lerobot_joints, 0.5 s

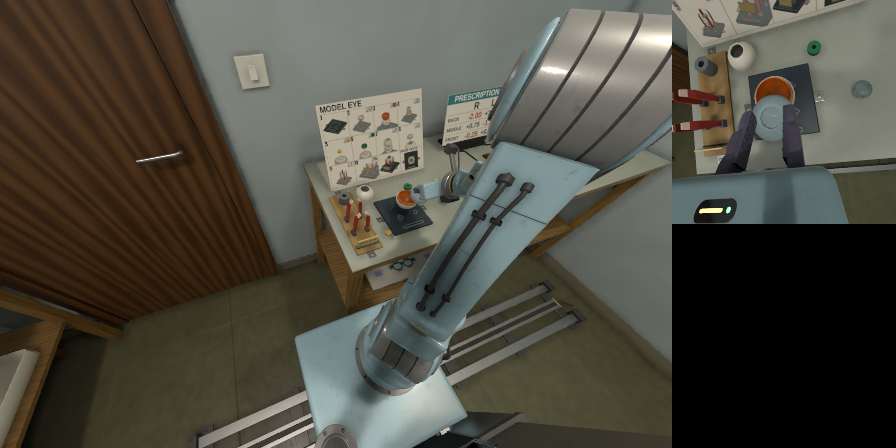R joints 52 10 -4 134 -85 -45 -114, 386 -271 155, 73 1 -68, 0 -100 -1, 32. Torso joints 459. Base. Camera 12 158 601, 59 -22 -78, -35 -94 0
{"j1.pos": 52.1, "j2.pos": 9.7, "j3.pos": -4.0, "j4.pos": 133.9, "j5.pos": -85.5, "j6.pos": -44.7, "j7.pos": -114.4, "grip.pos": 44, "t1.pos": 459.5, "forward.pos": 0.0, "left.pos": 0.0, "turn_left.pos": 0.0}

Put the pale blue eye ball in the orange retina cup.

{"j1.pos": 49.6, "j2.pos": 10.8, "j3.pos": -2.4, "j4.pos": 134.0, "j5.pos": -81.4, "j6.pos": -41.0, "j7.pos": -117.0, "grip.pos": 36, "t1.pos": 459.6, "forward.pos": 0.0, "left.pos": -0.2, "turn_left.pos": 0.0}
